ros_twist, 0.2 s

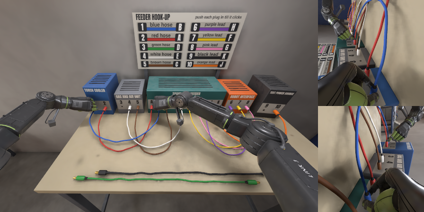R 669 11 66, 73 6 -68, -8 100 -1, 2, tips 18 34 124, 16 58 125, 6 45 63, -10 43 55, -22 42 50. L 651 398 65, 72 -5 -69, 7 100 0, 1, tips 17 -37 124, 16 -61 125, 7 -45 62, -10 -43 56, -22 -42 50. Base. Camera 102 3 518, 79 1 -61, 1 -100 0

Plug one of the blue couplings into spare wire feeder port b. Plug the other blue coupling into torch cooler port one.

right_twist: {linear: {x: -0.014, y: 0.004, z: 0.002}, angular: {x: 0.00, y: 0.00, z: 0.00}}
right_gripper: {position: 0.000}
right_thumb: {thumb_x: 0.001, thumb_y: -0.020, thumb_z: 0.015}
right_index: {index_x: -0.004, index_y: 0.021, index_z: 0.019}
right_middle: {middle_x: 0.000, middle_y: 0.000, middle_z: 0.000}
right_ring: {ring_x: 0.000, ring_y: 0.000, ring_z: 0.000}
right_little: {little_x: 0.000, little_y: 0.000, little_z: 0.000}
left_twist: {linear: {x: -0.012, y: -0.002, z: -0.002}, angular: {x: 0.00, y: 0.00, z: 0.00}}
left_gripper: {position: 0.000}
left_thumb: {thumb_x: 0.001, thumb_y: 0.019, thumb_z: 0.011}
left_index: {index_x: -0.006, index_y: -0.021, index_z: 0.015}
left_middle: {middle_x: 0.000, middle_y: 0.000, middle_z: 0.000}
left_ring: {ring_x: 0.000, ring_y: 0.000, ring_z: 0.000}
left_little: {little_x: 0.000, little_y: 0.000, little_z: 0.000}
cmd_vel: {linear: {x: 0.002, y: 0.000}, angular: {z: 0.00}}
